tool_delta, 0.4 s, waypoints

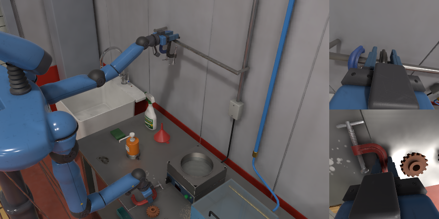R -69 1421 1143, 22 97 13, 50 0 -86, 21. L 62 727 1782, 79 2 61, 61 0 -79, 40. Camera 1437, 1 58 81, 100 -1 0

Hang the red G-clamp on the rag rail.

R516452423519479528479 L496506391499500500500
